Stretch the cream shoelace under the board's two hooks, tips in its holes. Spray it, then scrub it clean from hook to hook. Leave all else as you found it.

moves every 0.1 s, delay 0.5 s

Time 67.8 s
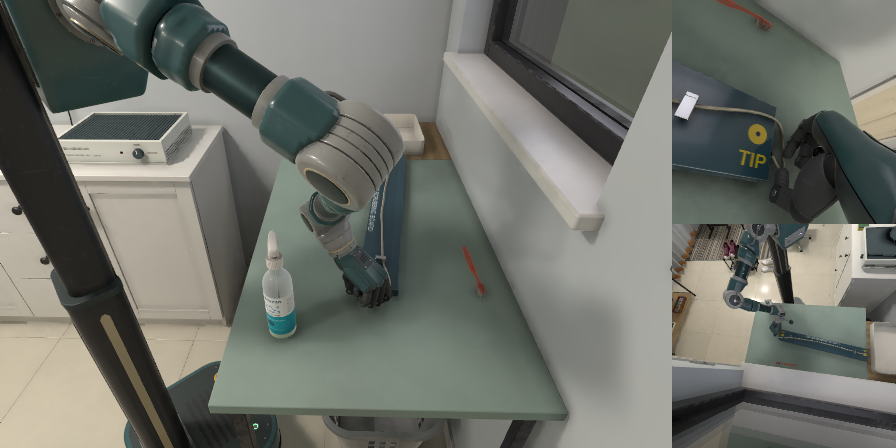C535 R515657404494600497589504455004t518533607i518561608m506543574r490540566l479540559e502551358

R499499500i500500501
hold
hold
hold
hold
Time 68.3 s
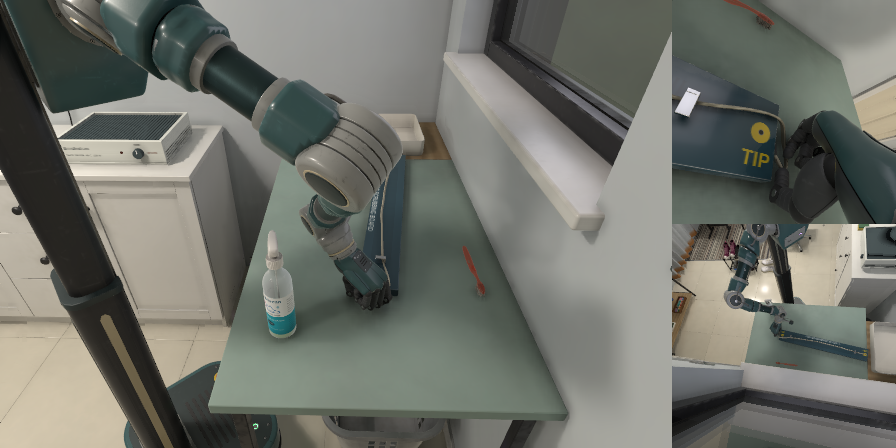C535 R515658404495600497589503455004t518533607i518561607m506543574r490540566l479540559e502552359

hold
R498500500t500503500i500497501
Rt500504500i500495501
Rt500504500i500495500
Ri501495500
Ri501495500
Rt500502500i501495500
Rt500502500i500495500
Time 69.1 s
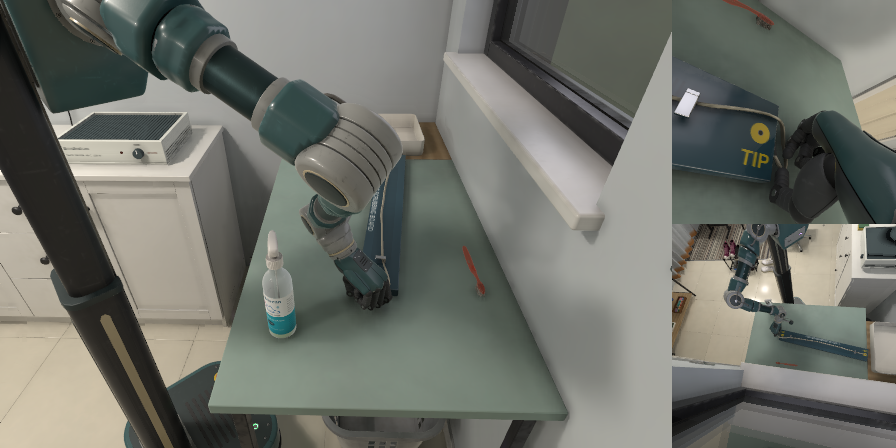C535 R516658404495600497589503455002t518534607i518560608m506543574r490540566l479540559e502551359

Rt500504500i500495499
Rt500504500
Rt500505500
Rt500506499
R499498500t500506499
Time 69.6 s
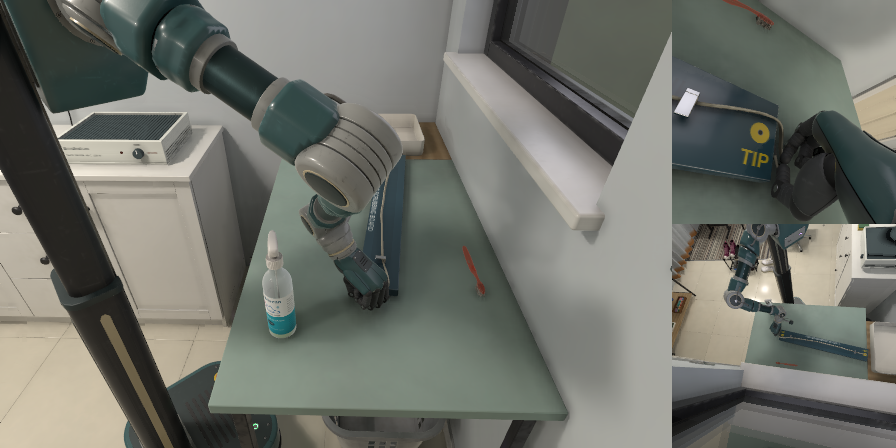C535 R515658404495600497589503455000t518538607i519552608m506543574r490540566l479540559e502551359

R499492500
R499485500t501503497
R500478501t501506496i501494496m500500497r500500497l500500498
R500475502
R501472503m500500497r500500497l501500497
R502472504500500499500t501504498i501497498m500500497r500500497
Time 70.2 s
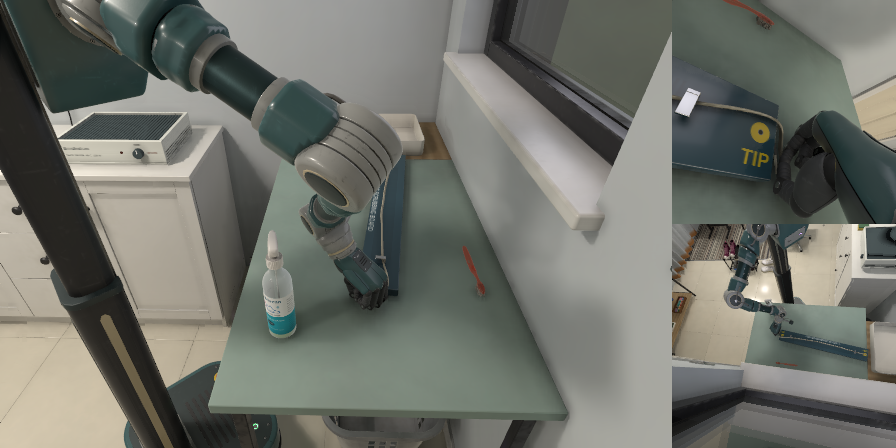C535 R515658404494600497589504455000t517542608i519552609m506543574r490540566l479540559e502551358

R505475508499499494500m500500497r500501498l500501498
R507481512499499490500
R509490515499499491500t501505497e505503512
R509497514500500494500
R506500508500500496500
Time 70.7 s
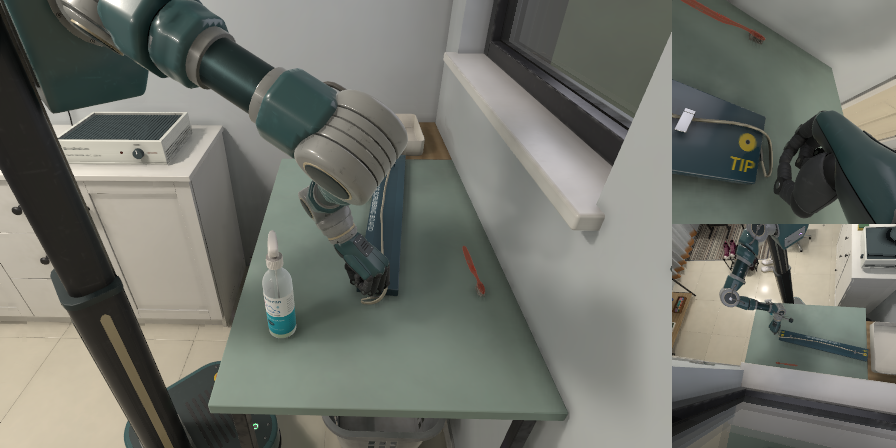C535 R516646405495600497589503455000t517541608i519551609m506543571r490540563l479540557e503544353

R501500503
Ri500496497r500501499
hold
Rm500501499
Rt501505497i501495497m500501498r500500499l500500499
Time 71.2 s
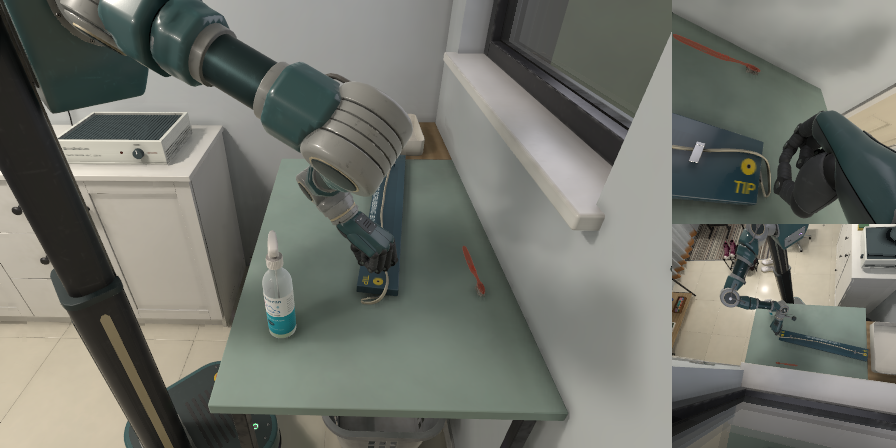C535 R521639411507600496589492456000t517542607i520552609m506543568r490541561l478541555e504546358

Rm500501498r500501498l500500498
R499499500m500500498
R499500499500499501500
R500504495501493502500t501498500i500502499m500499501r500499501l501500501
R501509491501486504500t500488500i498514500m500501504r500498504l500500502
R501513488502482505500t499481501i498517500m500499507r500500504l501499506
R501514489502483505500t500482500i498518500m500500504r500500504l500499505
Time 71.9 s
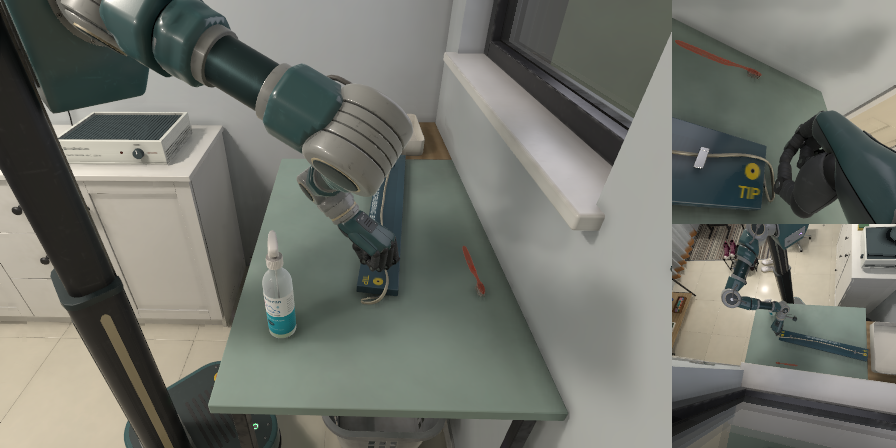C535 R521640411508600496589491456000t517542607i519552608m506544566r490542559l478541553e504546358

R500516492502487503500i499510500m500500502r500501503
R499518496501492502500t500496499m500500503r500500502
R499519498r500500502
R499516500r500499501
R498509500
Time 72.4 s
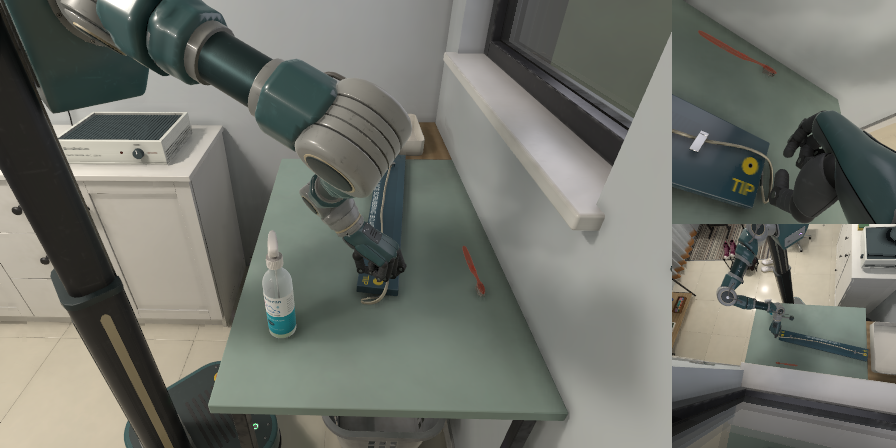C535 R522645406502600499597498477016t516525608i517568608m506544572r490541563l479540558e502542351

Rr500499501
hold
hold
R499500500
R499503500
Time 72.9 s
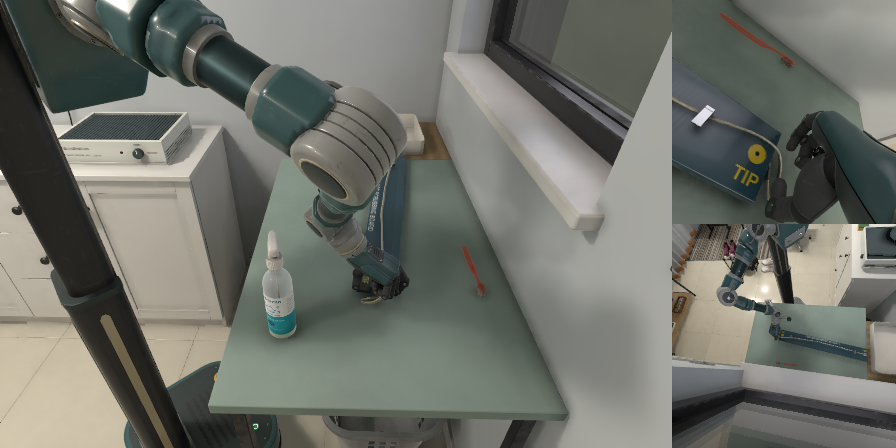C535 R522653405500600500599500484022t516521607i517573608m506543574r490541565l478539559e502545353

R499505500
R498505500
R498505500
R498505500e502502505
R499505500
R500505501
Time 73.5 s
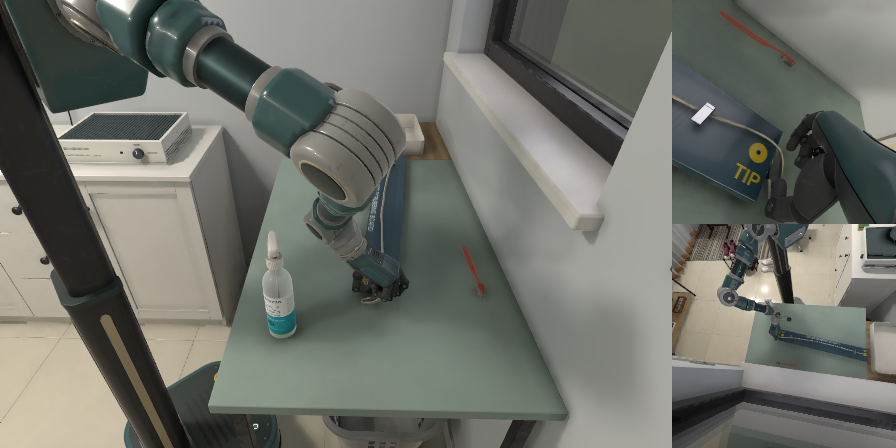C535 R522654405500600500599500483022t516521607i517573608m506543574r490540566l478539559e502546353

R498505500
R496502501
R494500501
R493499501
R492500501
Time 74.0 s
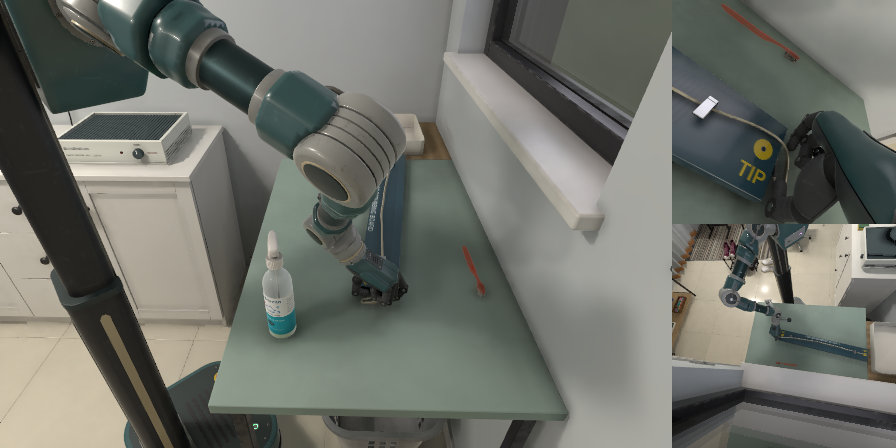C535 R522657405500600500599500483022t516521607i517573608m506543574r490540566l478539559e502547355

R492500501
R493499501
R493499501
R494499501
hold
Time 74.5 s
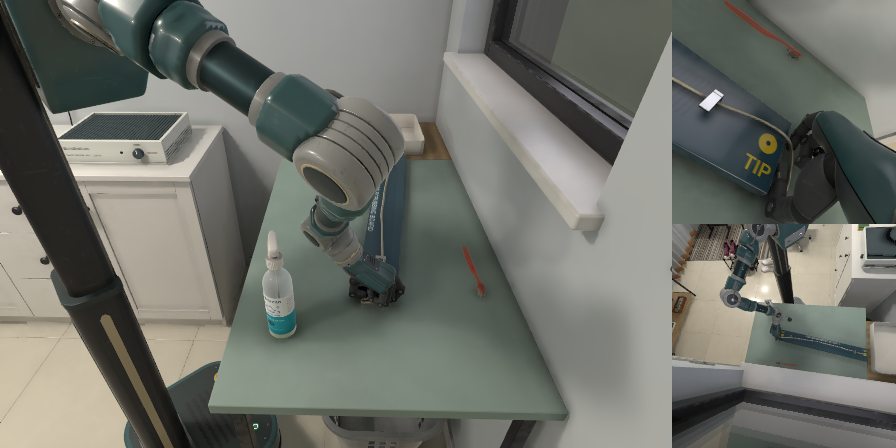C535 R520658406500600500599500483022t516521607i517573608m506543574r490540566l478539559e502549355

R498499500
hold
hold
R498497500t500503500i500496500
R499493500t501505500i501495500
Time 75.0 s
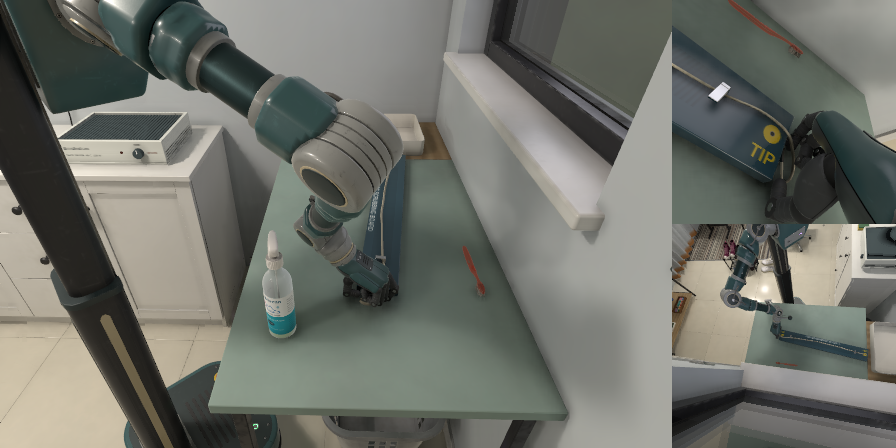C535 R517658406500600500599500483022t516521607i517573608m506543574r490540566l478539559e502549355

R501491500i501495500
R502491500i501495500
R503491499i500495500
R505491498t500501500i500495500
R507492497t500502500i500495500
R508492498t500504500i501495500
R509493498t500504500i501495500
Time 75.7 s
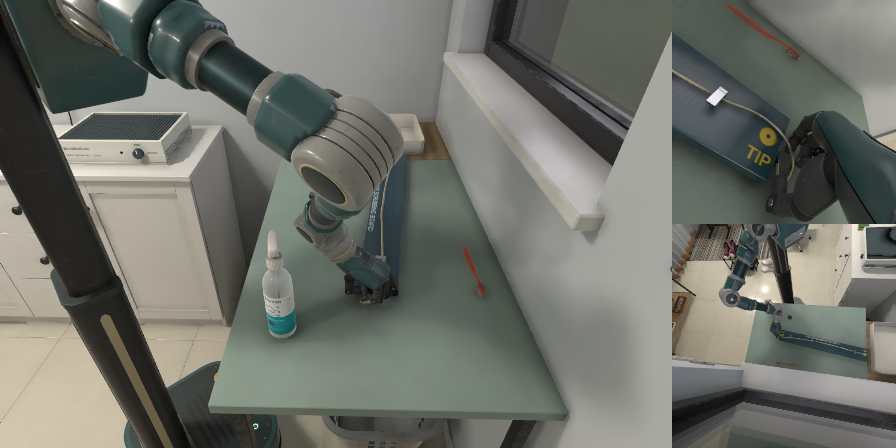C535 R518655406500600500599500484014t517526607i518567608m506543574r490540566l478539559e502547354

R509494498t500504500i500495500
R507496497t500504500i500495500
R505497498i500495500
R502498499t500503500i501495500
Rt500504499i501495499
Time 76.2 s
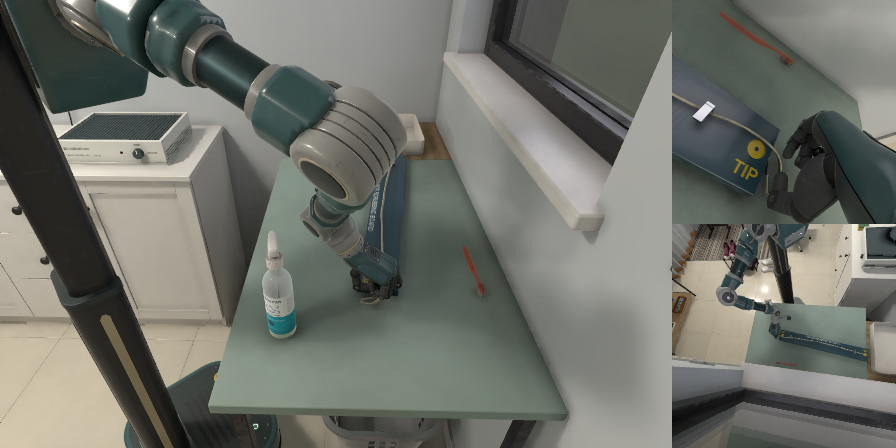C535 R522651405500600500599500483006t517530607i519559608m506543574r490540566l478539559e502544351

R499499500
Rt500504500
R498500500t500499500i499507500
R492502502t500493500i498513500
R486505505t500487500i498517500
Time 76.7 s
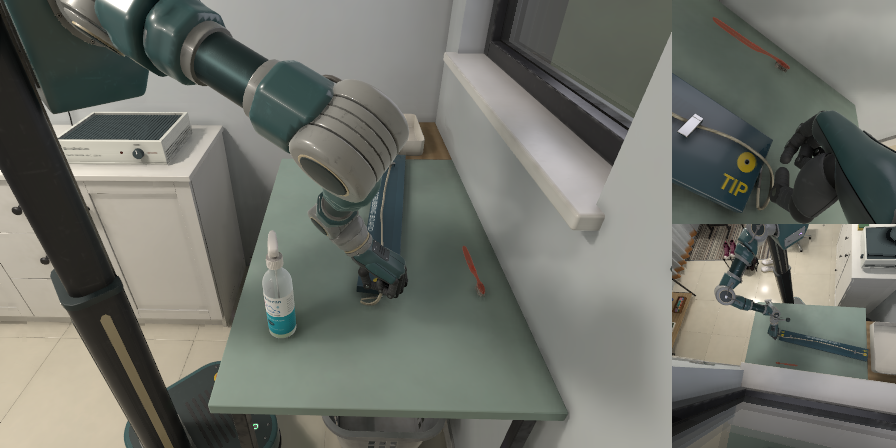C535 R525650404500600500599500483000t517535607i519553608m506543574r490540566l478539559e502543350

R486509505t499485501i498517500
R492513503t499489500e501508509
R497514500t499493500
R497512501
R495508500
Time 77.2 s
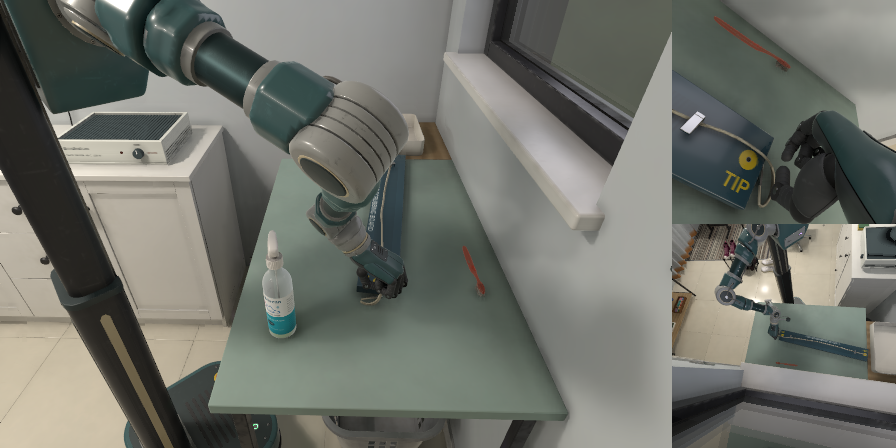C535 R522651405500600500599500483007t517531606i518563608m506544575r490540566l478539559e502544351

R492505501
R490502501
R489500502
R489499502
R490499502
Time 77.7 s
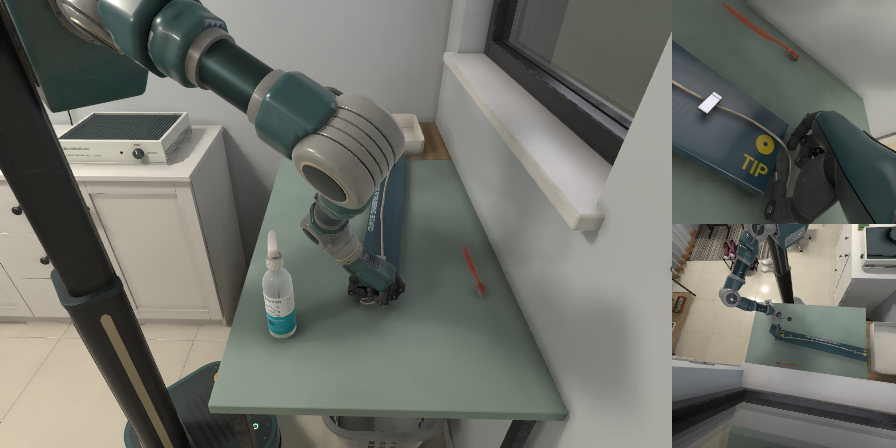C535 R520657406500600500599500484025t516519607i517574608m506544575r490540566l478539559e502548355

R493500501
hold
hold
R499499500
Rt500502500i500497500
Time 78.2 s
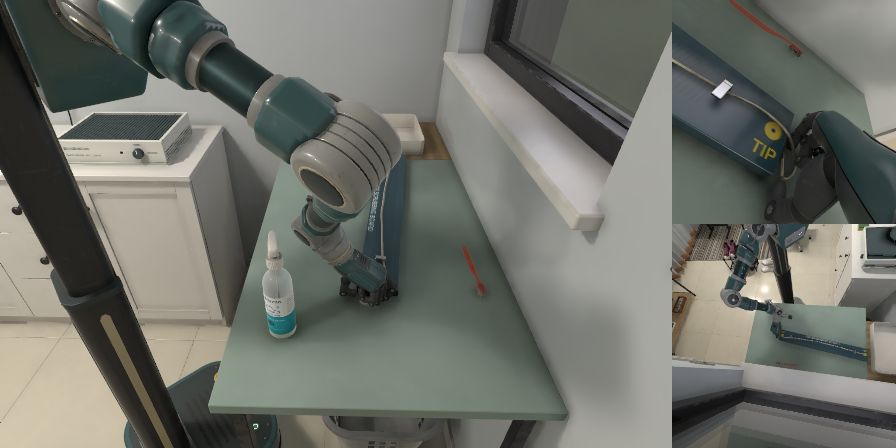C535 R515658407500600500599500484025t516519607i517574608m506544575r490540566l478539559e501550355

R499497500t500505500i500495500
R499496500t501504500
R500496500i501495500
R500497500t501503500i501495500
R501498500i500495500
R502498499t500503500i500495500
R503497499t500503500i500495500
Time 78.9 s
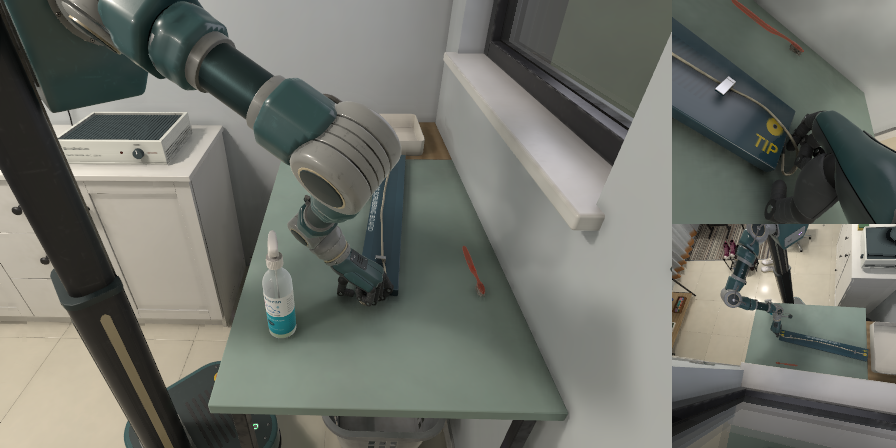C535 R515657407500600500599500484020t516522607i517571608m506544575r490540566l478539559e501549355

R504496499t500503500i500495500
R505494499t500504500i500495500
R508491499t500504500i500495500
R510489498t501504500i501495500
R512489497t501504500i501495500
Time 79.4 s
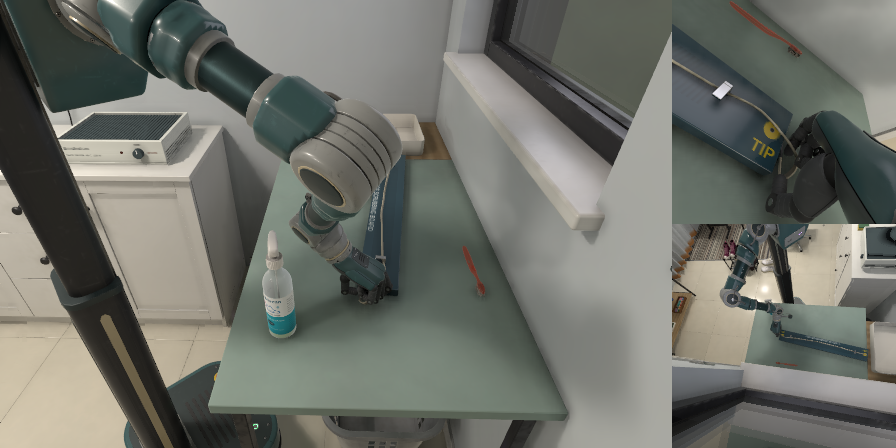C535 R516656406500600500599500483012t517526607i518564608m506543574r490540566l478539559e501548354

R512491496t500504500i501495500
R510492496t500504500i501495500
R506495498t500504500i501495499
R501498500t500503499i500495498
Rt500503499
